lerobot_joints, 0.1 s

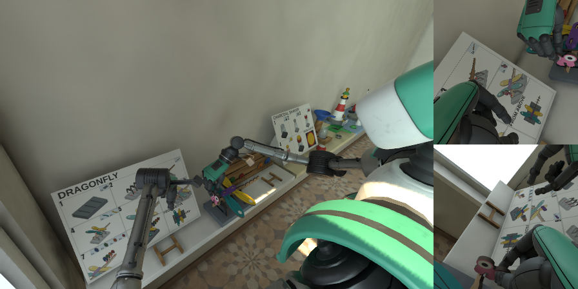R joints 53 16 -51 79 75 -73 -44, 495 49 926, -1 6 -100, 5 100 6, 0, tips 16 40 125, 16 56 125, 7 45 63, -10 43 56, -22 42 51. L joints 40 63 -36 112 71 -65 0, 487 230 992, 0 0 -100, -81 59 0, 6, tips 15 -32 124, 15 -62 126, 6 -44 74, -10 -40 66, -21 -39 60. Torso joints 312. Base. Camera 54 424 1498, 65 -56 -51, -63 -77 4
{"right_j1.pos": 53.3, "right_j2.pos": 16.1, "right_j3.pos": -51.3, "right_j4.pos": 79.0, "right_j5.pos": 74.6, "right_j6.pos": -72.6, "right_j7.pos": -44.0, "right_grip.pos": 0, "right_thumb_x.pos": 15.5, "right_thumb_y.pos": 40.1, "right_thumb_z.pos": 124.6, "right_index_x.pos": 16.3, "right_index_y.pos": 56.1, "right_index_z.pos": 125.3, "right_middle_x.pos": 6.6, "right_middle_y.pos": 45.1, "right_middle_z.pos": 63.2, "right_ring_x.pos": -10.2, "right_ring_y.pos": 42.8, "right_ring_z.pos": 55.7, "right_little_x.pos": -22.1, "right_little_y.pos": 42.1, "right_little_z.pos": 50.8, "left_j1.pos": 40.5, "left_j2.pos": 63.2, "left_j3.pos": -36.1, "left_j4.pos": 112.3, "left_j5.pos": 71.4, "left_j6.pos": -64.7, "left_j7.pos": 0.3, "left_grip.pos": 6, "left_thumb_x.pos": 15.1, "left_thumb_y.pos": -32.0, "left_thumb_z.pos": 124.1, "left_index_x.pos": 15.4, "left_index_y.pos": -61.5, "left_index_z.pos": 125.6, "left_middle_x.pos": 6.3, "left_middle_y.pos": -43.7, "left_middle_z.pos": 74.1, "left_ring_x.pos": -9.8, "left_ring_y.pos": -40.2, "left_ring_z.pos": 65.8, "left_little_x.pos": -21.5, "left_little_y.pos": -39.4, "left_little_z.pos": 59.5, "t1.pos": 312.5, "forward.pos": 0.0, "left.pos": 0.0, "turn_left.pos": 0.0}

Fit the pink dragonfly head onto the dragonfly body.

{"right_j1.pos": 52.6, "right_j2.pos": 15.9, "right_j3.pos": -51.5, "right_j4.pos": 78.1, "right_j5.pos": 74.4, "right_j6.pos": -71.8, "right_j7.pos": -45.1, "right_grip.pos": 0, "right_thumb_x.pos": 17.2, "right_thumb_y.pos": 51.1, "right_thumb_z.pos": 121.0, "right_index_x.pos": 17.9, "right_index_y.pos": 45.8, "right_index_z.pos": 121.7, "right_middle_x.pos": 6.5, "right_middle_y.pos": 44.6, "right_middle_z.pos": 63.3, "right_ring_x.pos": -10.3, "right_ring_y.pos": 42.9, "right_ring_z.pos": 55.4, "right_little_x.pos": -21.7, "right_little_y.pos": 42.2, "right_little_z.pos": 50.9, "left_j1.pos": 40.5, "left_j2.pos": 63.1, "left_j3.pos": -36.1, "left_j4.pos": 112.2, "left_j5.pos": 71.4, "left_j6.pos": -64.7, "left_j7.pos": 0.3, "left_grip.pos": 6, "left_thumb_x.pos": 15.3, "left_thumb_y.pos": -32.0, "left_thumb_z.pos": 124.1, "left_index_x.pos": 15.2, "left_index_y.pos": -61.9, "left_index_z.pos": 125.3, "left_middle_x.pos": 6.2, "left_middle_y.pos": -43.4, "left_middle_z.pos": 74.3, "left_ring_x.pos": -9.9, "left_ring_y.pos": -40.2, "left_ring_z.pos": 65.9, "left_little_x.pos": -21.1, "left_little_y.pos": -39.0, "left_little_z.pos": 60.0, "t1.pos": 312.4, "forward.pos": 0.0, "left.pos": 0.0, "turn_left.pos": 0.0}
